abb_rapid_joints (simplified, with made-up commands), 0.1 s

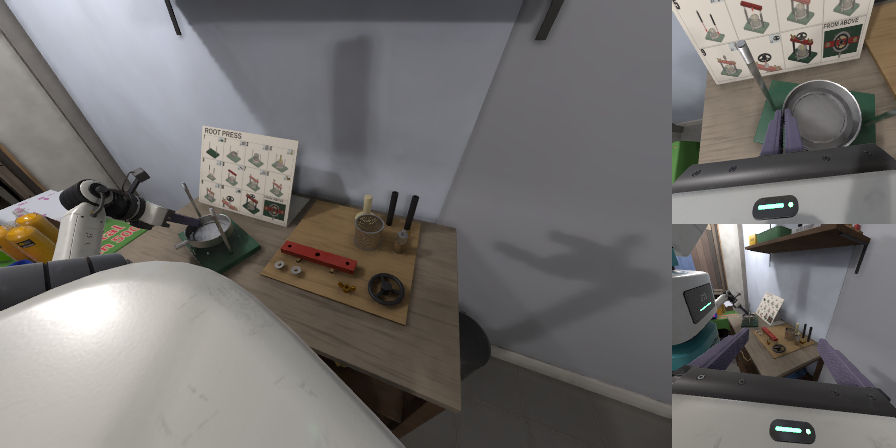R joints 20 51 30 104 -50 97 -35, 376 -294 410, 22 96 -19, 97 -23 -6, 128. L joints -28 37 78 85 -116 81 -41, 216 759 84, 60 22 -77, 34 -94 -1, 5. Torso joints 374. Base. Head 43 41. Camera 132 58 551, 55 51 -66, 68 -73 0
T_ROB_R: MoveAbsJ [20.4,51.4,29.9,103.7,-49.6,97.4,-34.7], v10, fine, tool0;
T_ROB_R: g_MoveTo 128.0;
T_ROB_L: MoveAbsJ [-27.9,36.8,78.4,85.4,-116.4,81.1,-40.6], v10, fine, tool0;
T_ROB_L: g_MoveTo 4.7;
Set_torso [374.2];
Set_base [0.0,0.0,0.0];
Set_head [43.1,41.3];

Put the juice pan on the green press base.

T_ROB_R: MoveAbsJ [20.3,51.4,30.0,103.7,-49.6,97.4,-34.7], v10, fine, tool0;
T_ROB_L: MoveAbsJ [-26.9,36.7,76.6,84.1,-116.7,79.4,-40.9], v100, fine, tool0;
T_ROB_L: g_MoveTo 0.3;
Set_base [-0.1,0.0,0.0];
Set_head [43.0,41.3];
